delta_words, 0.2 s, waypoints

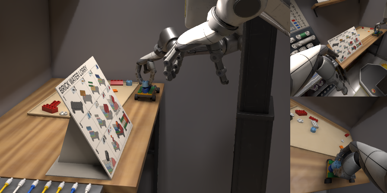R 11 490 1795, 0 100 0, -84 -1 54, 23, tips 15 29 134, 26 69 135, 7 68 136, -11 47 60. L 128 233 929, 15 94 30, 90 0 -44, 104, tips 9 10 133, 25 -112 135, 6 -113 135, -11 -113 131. Base. Camera 578, 1 30 95, 100 -2 0

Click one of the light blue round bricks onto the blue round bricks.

R right 1 down 4 tipaway 0 close 15t501526491i498487496m499487495r500499500 L right 0i500500500 B500500500
